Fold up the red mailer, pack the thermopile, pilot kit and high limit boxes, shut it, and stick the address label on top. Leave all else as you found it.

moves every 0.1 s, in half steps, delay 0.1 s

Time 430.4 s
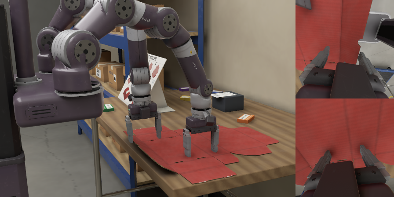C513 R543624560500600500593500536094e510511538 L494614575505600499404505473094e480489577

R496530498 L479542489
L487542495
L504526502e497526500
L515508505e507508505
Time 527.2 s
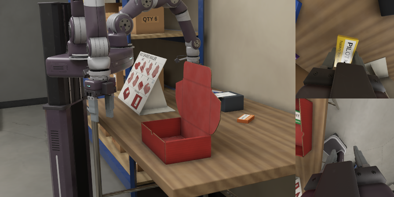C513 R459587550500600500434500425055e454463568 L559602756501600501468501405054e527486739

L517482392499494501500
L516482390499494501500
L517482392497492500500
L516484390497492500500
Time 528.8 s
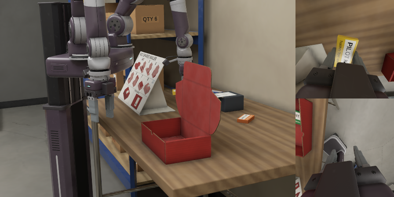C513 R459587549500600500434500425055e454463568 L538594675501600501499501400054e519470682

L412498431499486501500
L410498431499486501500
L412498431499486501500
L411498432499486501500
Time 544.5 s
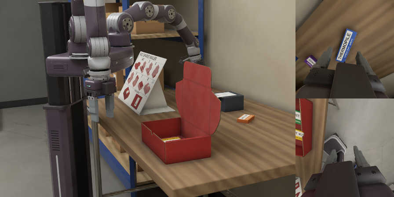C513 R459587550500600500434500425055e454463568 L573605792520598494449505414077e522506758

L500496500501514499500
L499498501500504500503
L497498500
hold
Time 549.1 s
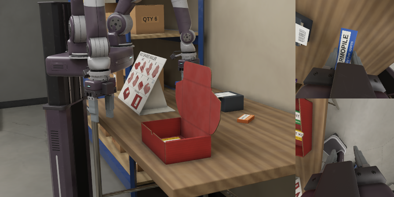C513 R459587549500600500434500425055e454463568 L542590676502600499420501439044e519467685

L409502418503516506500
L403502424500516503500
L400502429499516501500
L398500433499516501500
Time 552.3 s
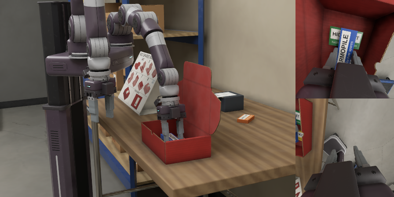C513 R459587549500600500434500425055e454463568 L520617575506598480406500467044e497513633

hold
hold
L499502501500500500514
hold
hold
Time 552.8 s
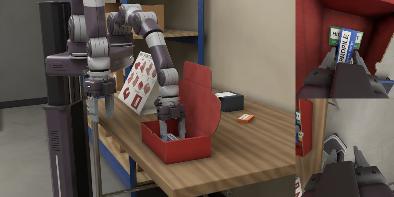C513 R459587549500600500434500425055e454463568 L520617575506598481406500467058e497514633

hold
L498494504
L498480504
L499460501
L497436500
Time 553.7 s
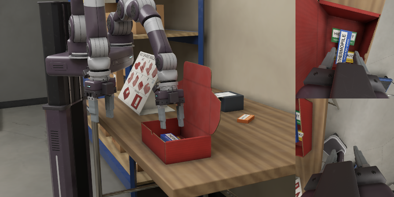C513 R459587549500600500434500425055e454463568 L518601575507598480406500467058e495499634

L475466493
L487482498
hold
hold
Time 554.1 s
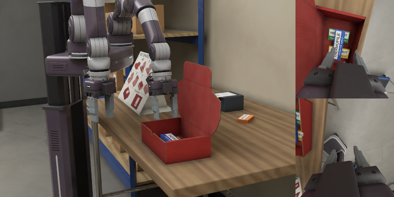C513 R459587549500600500434500425055e454463568 L513594573507598480406500467058e491493634

hold
R499488501e500490500 L499488501
R499470501e500474497 L497470503e499474499
R500458503e500460497 L497456503e499460499
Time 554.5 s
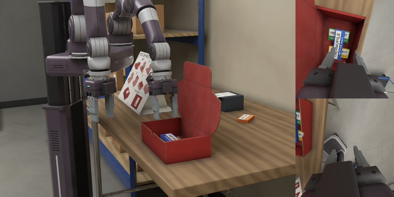C513 R459585549500600500434500425055e453460569 L513592573506598481406499467058e491491634

R498456504e500458494 L498456504e499460499
R498464504e500468497 L500464503e500468500
R499478501e499482499 L500478503e499482499
Re499496499 Le499496499
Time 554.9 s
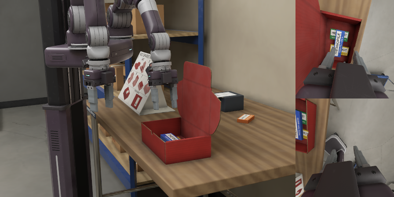C513 R459577550500600500434500425055e454453568 L513584573506598480406499467058e491484634

L499498501
hold
hold
hold
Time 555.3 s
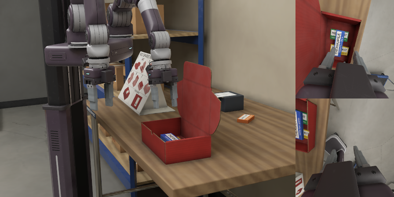C513 R459577549500600500434500425055e454453568 L513584573506598481406499467058e491484634

B500498501
B499493505
B497486510
B496479515
B496472519
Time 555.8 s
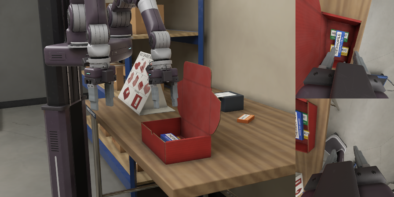C513 R460577547500600500435500424055e454453564 L514584571507598480406499465058e489484631

B495466523
B494460527
B493455531
B493451534
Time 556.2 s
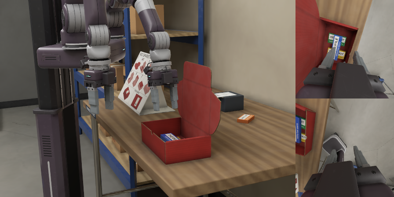C513 R461577536500600500440500420055e454453554 L513584564508598481409499459058e486484623

B492447537
B492443539
B492440542
B491438543
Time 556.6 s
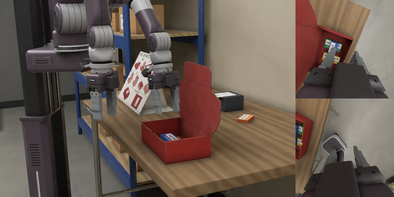C513 R466577518500600500449500414055e457453536 L515584551510598482414499449058e481484608

B491436544
B491435545
B491435545
B491436544
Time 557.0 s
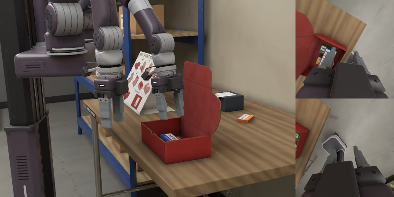C513 R474577498500600500461500408055e463453514 L518584537512598483421499438058e478484589

B492437543
B492440541
B492444538
B492448536
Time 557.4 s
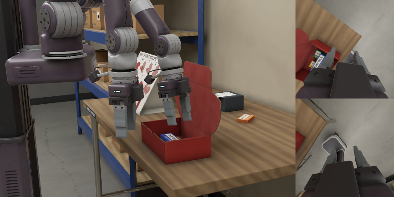C513 R485577479500600500473500404055e471453494 L523584523514598485430500429058e476484569

B493451534
B494456531
B494462526
B495467523
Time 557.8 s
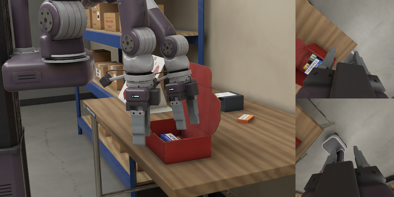C513 R496577464500600500484500401055e481453476 L529584512516598487438500421058e477483551

B496473519
B497480514
B497487509
hold
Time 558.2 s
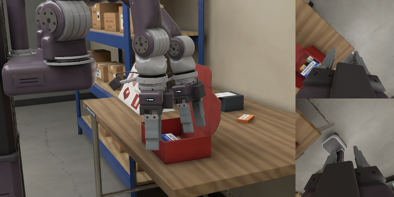C513 R501577457499600500489500401055e485453470 L532584508516598488442500419058e478483546

hold
hold
hold
hold
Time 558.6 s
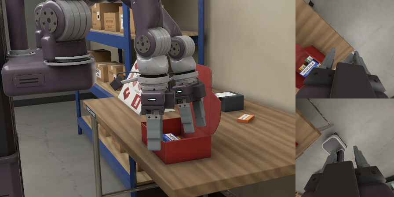C513 R501577457500600500489500401055e486453469 L532584508517598488443499418058e478483545

hold
hold
hold
R503496524500494500500 L490496525500498500500
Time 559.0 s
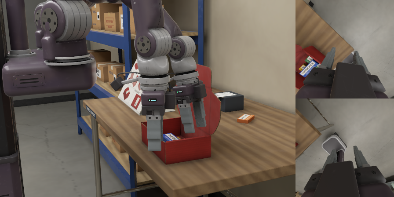C513 R502577457500600500489500401055e486453469 L532584507516598488443500418058e478484545

R508494547501486499500 L482496549501496501500
R515490573501478499500 L476494574501494504500
R520488590503472500500 L469492591503492506500
R524488600503470500500 L466492599503490506500
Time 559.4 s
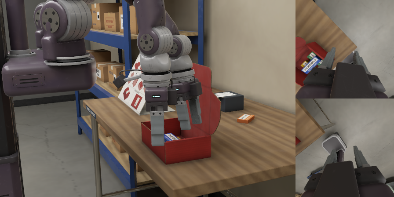C513 R504576465500600501499501400055e488452475 L529583516515598489445499417058e478478549

R525490602504470499500 L466494602503490506500
R524488600506470497500 L466494602504490504500
R523488601507470499500 L465494600505492506497
R523488601506470500500 L465494600504492507500
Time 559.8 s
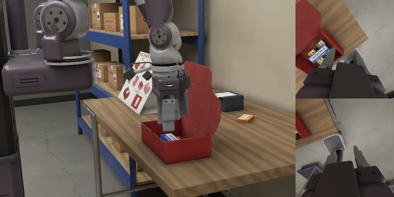C513 R509575486500600502521502402055e491450489 L522582538513599491451499413058e478470559

R524488603504470499500 L466494602503490506500
R524486603504470499500 L466494602504490504500
R524488603507468499500 L466492602505490506500
R524488603507468499500 L464494603504490507500
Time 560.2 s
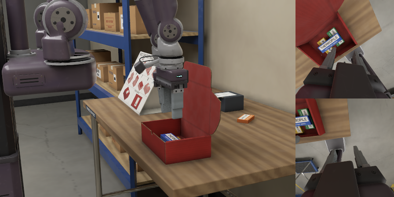C513 R515572510499600504544504410055e492450506 L514581562509599494457498410055e477463574

R523488601506470500500 L465494600503490506500
R521488597506472500500 L465494600504492504500
R520488590507472499500 L466494602505492506500
R515492570504478499500 L465494600504490507500
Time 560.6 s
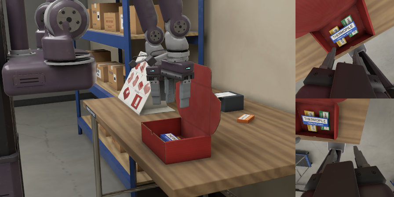C513 R520570531498600506563506422055e492451517 L507580583506600496463498407055e475460588

R511494547504486499500 L466494599505490506500
R503496524503492500500 L468494595505492506500
L471494589504492504500
L476494571504492504500
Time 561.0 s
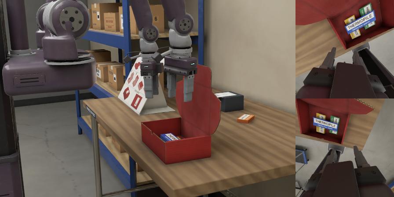C513 R523570539497600508570507429055e493452520 L501579602502600498469499405055e473458597

L484496547
R499498499 L492498524
L497498508
hold
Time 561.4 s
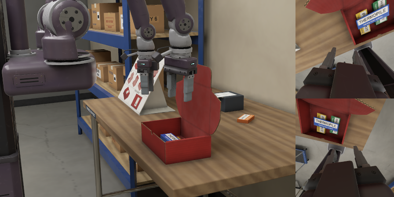C513 R522569540497600508570508429055e493452520 L497579613500600499472499404055e471458604

hold
hold
hold
L499500499
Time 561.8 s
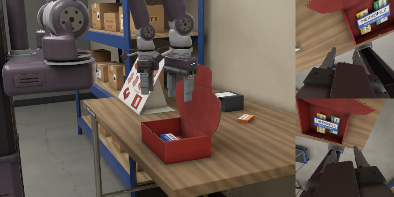C513 R523569540497600508570508429055e493452520 L497579613500600500472500404055e471458604

hold
hold
L499498499
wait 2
L499500501
L499504514503504494500
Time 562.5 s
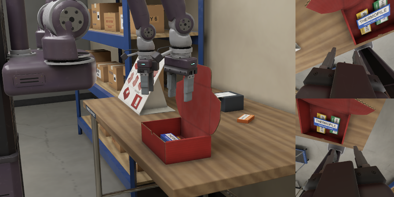C513 R523569540497600508570508429055e493452520 L497579613500600500472500404055e471458604

L501512534508514488500
L501518554514526479500
L502522564515534472500
L503520560516542464500
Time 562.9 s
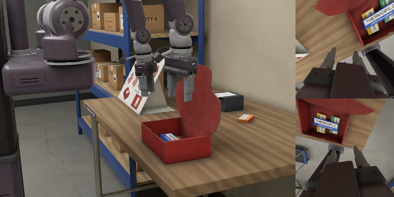C513 R523569540497600508570508429055e493452520 L498582621512599506460510409055e470460608

L505514547515548457500
L504502529512550451500
L503490500506550448500
L500476476502544446500
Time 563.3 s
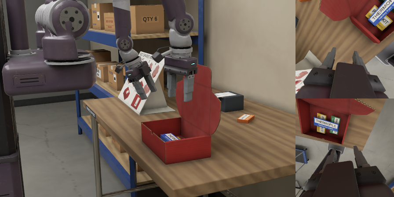C513 R523569540497600508570508429055e493452520 L499585629548587503437538432055e464466622

L497464464499536446500
L496458460496528452500
L496460466495520462500
L495470474497512473500
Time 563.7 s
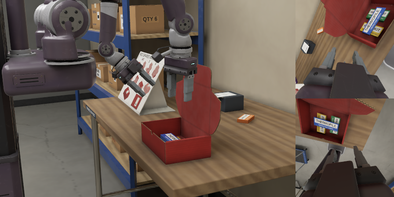C513 R522569540497600508570508429055e493452520 L499578623572569491439556445055e458469628

L498484486498506486500
hold
hold
R500496500501498499500 L500498497499500501500
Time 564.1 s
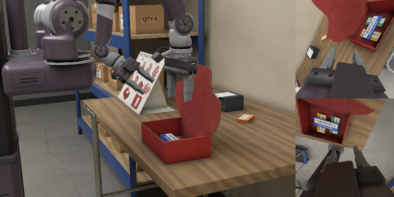C513 R523569540497600508570508429055e493452520 L499575621577562487442561446055e455471631

R502482509503488497500 L508498500491500508500
R508466520503474494500 L520496507482500519500
R516448532503456492500 L532496511470500533500
R522434542505444490500 L542494513463500542500
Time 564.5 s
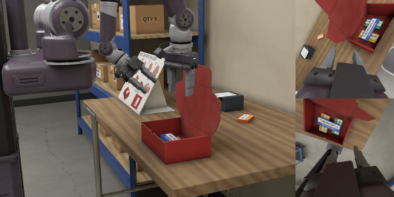C513 R525563544499600510582506444055e489449520 L503575622568570478435545439055e458466630

R522430548506440489500 L546492515461498546500
R522428548506438489500 L547490516460498548500
R529432549506436489500 L545488516460498548500
R536442554506438489500 L545488516460498548500
